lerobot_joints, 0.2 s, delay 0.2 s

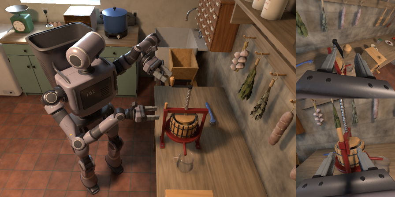R joints 46 -1 -48 99 -155 43 12, 503 152 298, 57 82 -8, 82 -58 0, 60. L joints 144 39 -103 107 -111 85 77, 509 212 529, 90 21 -37, 23 -97 -1, 51. Torso joints 431. Camera 1098 -531 1195, -52 54 -66, 70 71 3
{"right_j1.pos": 45.8, "right_j2.pos": -1.4, "right_j3.pos": -47.7, "right_j4.pos": 99.4, "right_j5.pos": -154.9, "right_j6.pos": 42.7, "right_j7.pos": 12.1, "right_grip.pos": 64, "left_j1.pos": 143.7, "left_j2.pos": 38.6, "left_j3.pos": -102.8, "left_j4.pos": 106.6, "left_j5.pos": -111.0, "left_j6.pos": 84.8, "left_j7.pos": 77.2, "left_grip.pos": 54, "t1.pos": 431.0}

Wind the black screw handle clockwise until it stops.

{"right_j1.pos": 46.4, "right_j2.pos": -2.7, "right_j3.pos": -47.9, "right_j4.pos": 96.8, "right_j5.pos": -155.0, "right_j6.pos": 41.5, "right_j7.pos": 11.6, "right_grip.pos": 55, "left_j1.pos": 142.7, "left_j2.pos": 38.5, "left_j3.pos": -103.1, "left_j4.pos": 105.7, "left_j5.pos": -111.9, "left_j6.pos": 83.9, "left_j7.pos": 76.9, "left_grip.pos": 45, "t1.pos": 431.1}
